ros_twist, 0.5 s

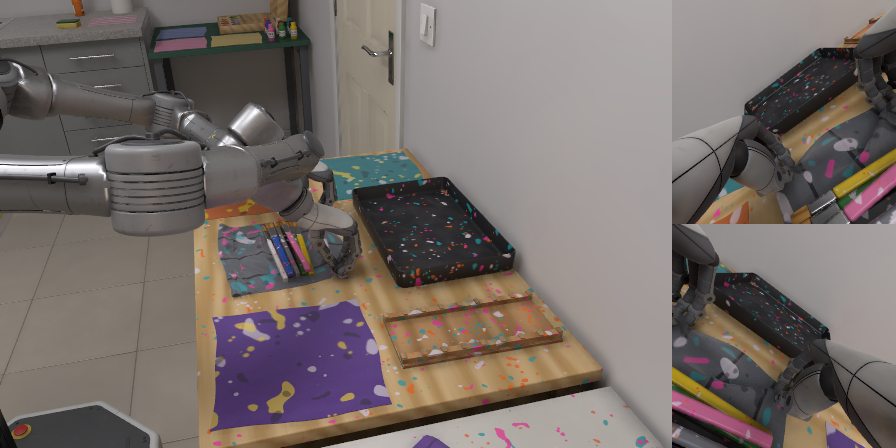R 702 -100 818, 2 2 -100, 100 0 2, 0, tips 19 49 132, 25 61 135, 6 58 133, -11 57 131. L 703 83 829, 1 -2 -100, -100 0 -1, 0, tips 18 -49 132, 26 -62 135, 7 -58 134, -11 -56 131. Base. Camera 524 -1008 1427, 17 85 -49, 97 -22 -4

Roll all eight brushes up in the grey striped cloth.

right_twist: {linear: {x: -0.011, y: 0.000, z: 0.049}, angular: {x: -0.02, y: -0.06, z: 0.00}}
right_gripper: {position: 0.000}
right_thumb: {thumb_x: 0.000, thumb_y: 0.000, thumb_z: 0.000}
right_index: {index_x: 0.000, index_y: -0.002, index_z: -0.001}
right_middle: {middle_x: 0.000, middle_y: 0.000, middle_z: 0.000}
right_ring: {ring_x: 0.000, ring_y: -0.002, ring_z: 0.000}
left_twist: {linear: {x: -0.010, y: 0.000, z: 0.043}, angular: {x: 0.00, y: -0.06, z: 0.00}}
left_gripper: {position: 0.000}
left_thumb: {thumb_x: 0.000, thumb_y: 0.000, thumb_z: 0.000}
left_index: {index_x: 0.000, index_y: 0.000, index_z: 0.000}
left_middle: {middle_x: 0.000, middle_y: 0.000, middle_z: 0.000}
left_ring: {ring_x: 0.000, ring_y: 0.000, ring_z: 0.000}
cmd_vel: {linear: {x: 0.000, y: 0.000}, angular: {z: 0.000}}
